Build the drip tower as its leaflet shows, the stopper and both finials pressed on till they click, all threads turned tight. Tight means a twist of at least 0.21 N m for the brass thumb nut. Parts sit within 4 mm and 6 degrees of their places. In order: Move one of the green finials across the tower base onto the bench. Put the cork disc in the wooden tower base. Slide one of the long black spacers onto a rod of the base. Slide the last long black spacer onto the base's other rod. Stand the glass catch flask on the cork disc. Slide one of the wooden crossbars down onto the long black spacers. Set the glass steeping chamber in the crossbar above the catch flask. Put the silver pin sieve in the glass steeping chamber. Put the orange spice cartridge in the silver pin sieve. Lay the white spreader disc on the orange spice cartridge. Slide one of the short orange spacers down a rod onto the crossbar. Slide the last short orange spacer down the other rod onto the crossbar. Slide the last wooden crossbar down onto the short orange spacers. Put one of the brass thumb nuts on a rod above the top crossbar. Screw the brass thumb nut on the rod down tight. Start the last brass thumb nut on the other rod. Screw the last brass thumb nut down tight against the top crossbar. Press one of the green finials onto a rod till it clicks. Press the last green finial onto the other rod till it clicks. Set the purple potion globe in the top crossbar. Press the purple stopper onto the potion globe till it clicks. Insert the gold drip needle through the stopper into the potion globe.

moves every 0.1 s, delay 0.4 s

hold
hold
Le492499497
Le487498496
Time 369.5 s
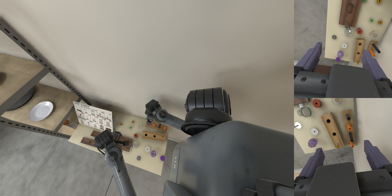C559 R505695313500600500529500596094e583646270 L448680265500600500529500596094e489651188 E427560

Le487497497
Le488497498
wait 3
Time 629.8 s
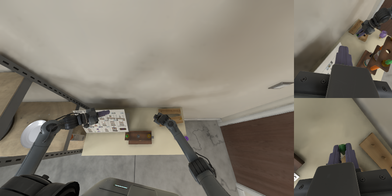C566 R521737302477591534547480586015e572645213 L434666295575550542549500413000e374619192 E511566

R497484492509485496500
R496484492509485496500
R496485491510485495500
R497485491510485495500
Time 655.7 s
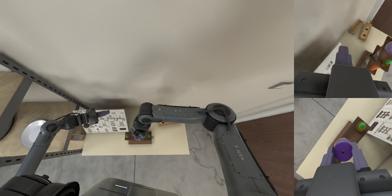C566 R484677255477594473424500565040e571596269 L434666295575550542549500413000e374619192 E511566

R500504500
R500506500
R500508500
R500510500
R500511500
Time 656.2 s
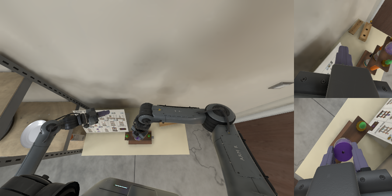C566 R484678255477594473424500565040e571596269 L434666295575550542549500413000e374619192 E511566

hold
hold
R500507499
R500503499
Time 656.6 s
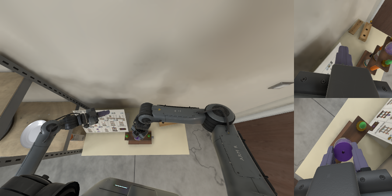C566 R484678255477593473424500565040e570596269 L434666295575550542549500413000e374619192 E511566

R500500500
R500497500
R499496500
hold
R500499500
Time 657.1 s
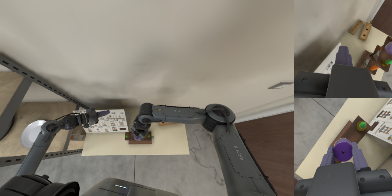C566 R484678255477594473424500565040e571596269 L434666295575550542549500413000e374619192 E511566

hold
hold
R500502500
R500504500
hold
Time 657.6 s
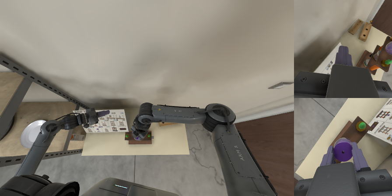C566 R484677255477594473424500565040e571596269 L434666295575550542549500413000e374619192 E511566

R500501500
hold
hold
R500501500500500500517
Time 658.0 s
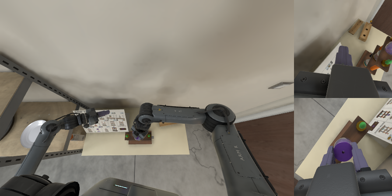C566 R484678255477594473424500565040e571596269 L434666295575550542549500413000e374619192 E511566

hold
hold
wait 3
R501493501
R504482505e505486504
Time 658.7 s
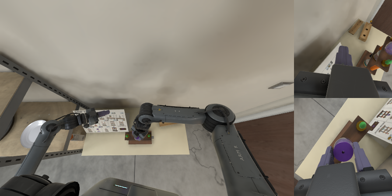C566 R484678255477594473424500565057e571596269 L434666295575550542549500413000e374619192 E511566

R507479507500501500481
R509484507500503500500
R516494508499506501500
R529504511499510501500
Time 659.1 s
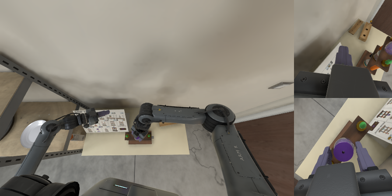C566 R484677255477594473424500565057e571596269 L434666295575550542549500413000e374619192 E511566

R540513514498514502500
R545519516498517503500
R546523516498518503500
R546524516498518503500
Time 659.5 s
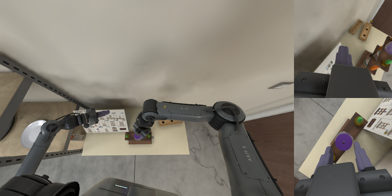C566 R490671260475593475428500570038e581592268 L434666295575550542549500413000e374619192 E511566

R546525517499518503500
R546526517499518503500
R546526516499518503500e530503469
R546526516499518503500
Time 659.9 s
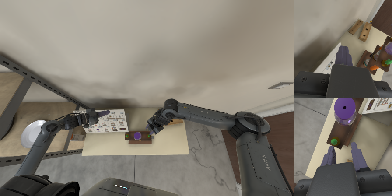C566 R510680266465591479448500586038e603596255 L434666295575550542549500413000e374619192 E511566

R546526516499518503500
R546526516500518503500
R546526517500518503500
R546525517500518503500
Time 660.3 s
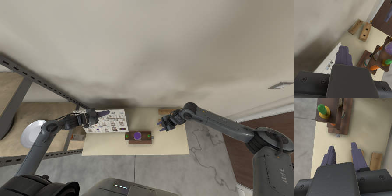C566 R530691274457589488474500597038e616598241 L434666295575550542549500413000e374619192 E511566

R547525517501518503500
R547525516501518503500
R547526516501518503500
R547526518501518503500e499509492
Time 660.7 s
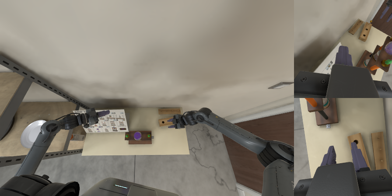C566 R548701280451587499498500600038e622600233 L434666295575550542549500413000e374619192 E511566

R545526517501518503500e496511495
R541525517502517503500e493514497
R531523513502513502500
R516518509501509501500
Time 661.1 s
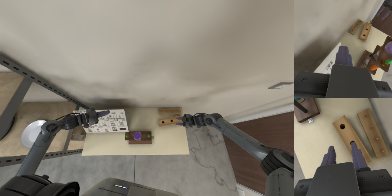C566 R569712288449585513525500597038e624603226 L434666295575550542549500413000e374619192 E511566

R504511506500505500500
R500505502500502500500
hold
hold
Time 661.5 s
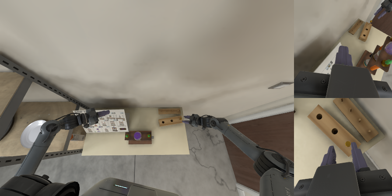C566 R586723295450582527547500588038e621609225 L434666295575550542549500413000e374619192 E511566

hold
R496508503
R492515505
R487518506
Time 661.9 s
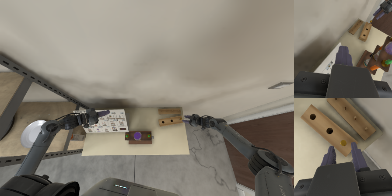C566 R587726296450582529551500586038e619611225 L434666295575550542549500413000e374619192 E511566

R489518506
R492515505
R494510503
hold
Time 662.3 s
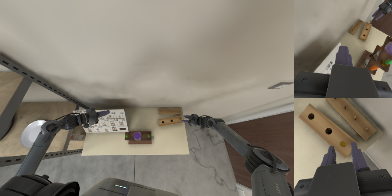C566 R586729298450582529551500586038e616614227 L434666295575550542549500413000e374619192 E511566

R500501501
R501500501500500499462
hold
hold
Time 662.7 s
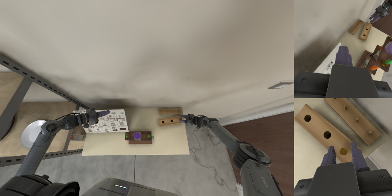C566 R582735300450582529551500586038e609618231 L434666295575550542549500413000e374619192 E511566

hold
hold
hold
hold
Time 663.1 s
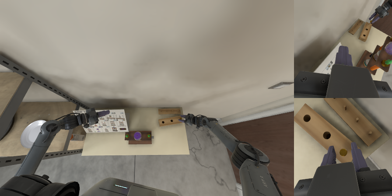C566 R581736300451582529551500586038e609618231 L434666295575550542549500413000e374619192 E511566

hold
hold
hold
R500489499
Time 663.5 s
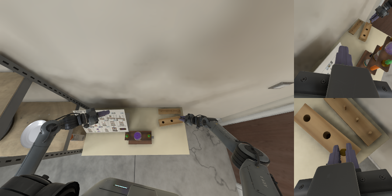C566 R582736300451582529551500586016e609618231 L434666295575550542549500413000e374619192 E511566

R500478499
R501473500
R498471500
R488467496500498501500
R479464491500497501500
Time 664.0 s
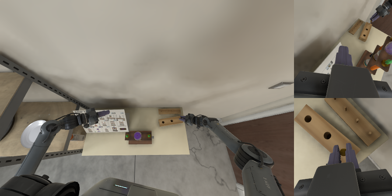C566 R582731300452582529551500586016e613615229 L434666295575550542549500413000e374619192 E511566

R469464487500496500500e518480488
R463466484500496500500e515482490
R460467484500496501500
R459468483500495501500
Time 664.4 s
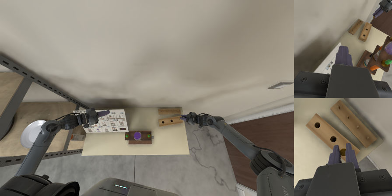C566 R578719298451582528550500587016e620610225 L434666295575550542549500413000e374619192 E511566

R459468483500495500500
R459469483500496500500
R459469483500496500500
R459470482499496501500
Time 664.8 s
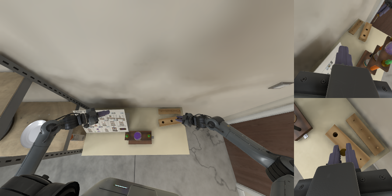C566 R562704291449582526545500589016e627602220 L434666295575550542549500413000e374619192 E511566

R458469483499496501500
R458469483500495500500e496497513
R459469483500495500500
R459470483500496500500
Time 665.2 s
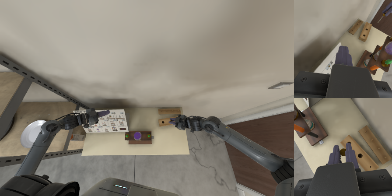C566 R544690284448582523539499592016e628600220 L434666295575550542549500413000e374619192 E511566

R459470483500496500500
R459469483500496500500
R459469482499496500500
R458470482499496500500e476499535
